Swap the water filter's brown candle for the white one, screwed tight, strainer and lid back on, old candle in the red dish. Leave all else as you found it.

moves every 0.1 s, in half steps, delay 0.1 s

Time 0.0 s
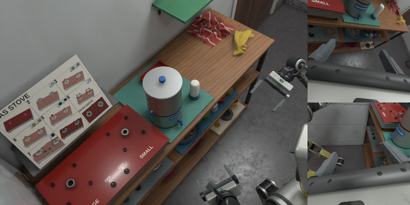C557 R598763414430540441430474567110e683790422 L533758334482557580589475537110e510780255

hold
R500498500 L500496500
R500490500e500490500 L500490500e500490500
R500478500e500478500 L500480500e500480500
R500468500e500466500 L500468500e499470501
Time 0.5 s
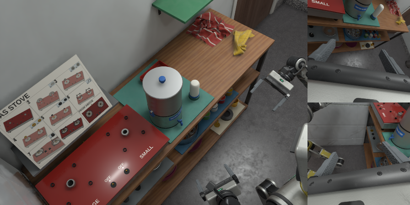C557 R598761414430540441430474567110e683790422 L533756334482557580589475537110e510779254

R500460500e500460500 L500460500e500460500
R500452500e499454501 L500450500e502450496
R500448500e496454501 L500450500e502448496
R500452500e499454501 L500452500e501450499
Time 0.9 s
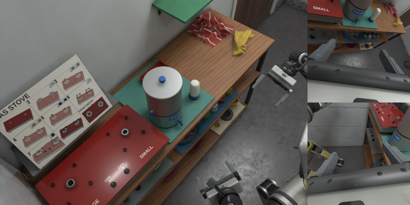C557 R598752414430540441430474566110e683781422 L533747334482557581589475537110e510770254

R500456500e500458500 L500456500e500456500
R500458500e500458500 L500458500e500458500
R500458500e500458500 L500458500e500458500
R500460500e501460499 L500460500e499460501
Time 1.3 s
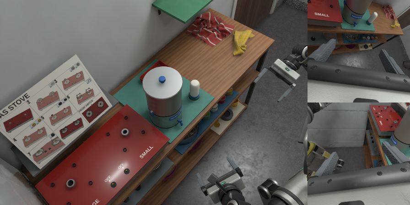C557 R598742414430540441430474567110e683772422 L533737334482557580589475537110e510760254

R500458500e501458499 L500458500e500460500
R500458500e501456499 L500458500e500458500
R500452500e500454500 L500452500e500452500
R500454500e500454500 L500452500e500452500
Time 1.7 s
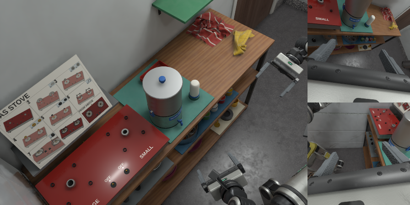C557 R598733414430540441430474567110e683762422 L533728334482557580589475537110e510751254

R500454500e500456500 L500456500e500456500
R500458500e500458500 L500460500e500460500
R500460500e500458500 L500460500e500460500
R500458500e500458500 L500458500e500458500
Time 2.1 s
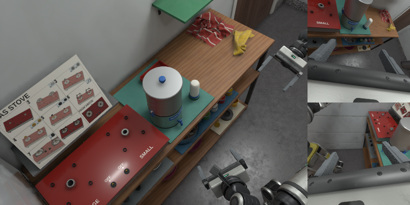C557 R598724414430540441430474567110e683753422 L533718334482557580589475537110e510742254

R500458500e500458500 L500458500e499458501
R500460500e500460500 L500460500e499460501
R500464500e501462499 L500462500e500462500
R500462500e501460499 L500462500e499464501
